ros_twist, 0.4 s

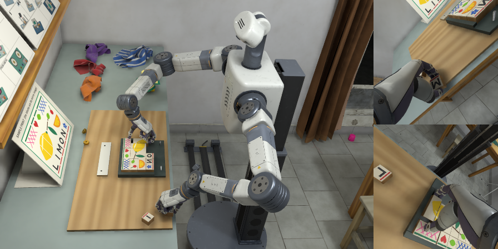R 489 -90 865, 24 0 -97, -97 1 -24, 84, tips 15 -3 124, 24 96 126, 6 96 126, -10 41 62, -22 40 56. L 367 317 830, 0 0 -100, -98 18 0, 29, tips 15 -26 124, 24 -70 125, 7 -70 125, -10 -40 63, -21 -39 57. Base. Camera 471 1316 2029, -11 -79 -61, -99 8 7

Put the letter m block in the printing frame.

right_twist: {linear: {x: 0.026, y: 0.000, z: -0.002}, angular: {x: 0.00, y: 0.00, z: 0.00}}
right_gripper: {position: 0.084}
right_thumb: {thumb_x: 0.000, thumb_y: 0.000, thumb_z: 0.000}
right_index: {index_x: 0.000, index_y: 0.000, index_z: 0.000}
right_middle: {middle_x: 0.000, middle_y: 0.000, middle_z: 0.000}
right_ring: {ring_x: 0.000, ring_y: 0.000, ring_z: 0.004}
right_little: {little_x: -0.001, little_y: 0.000, little_z: 0.005}
left_twist: {linear: {x: 0.000, y: 0.000, z: 0.000}, angular: {x: 0.00, y: 0.00, z: 0.00}}
left_gripper: {position: 0.015}
left_thumb: {thumb_x: -0.005, thumb_y: 0.045, thumb_z: 0.020}
left_index: {index_x: 0.002, index_y: -0.023, index_z: 0.009}
left_middle: {middle_x: 0.001, middle_y: -0.024, middle_z: 0.013}
left_ring: {ring_x: 0.000, ring_y: 0.000, ring_z: -0.006}
left_little: {little_x: -0.001, little_y: 0.000, little_z: -0.004}
cmd_vel: {linear: {x: 0.000, y: 0.000}, angular: {z: 0.000}}
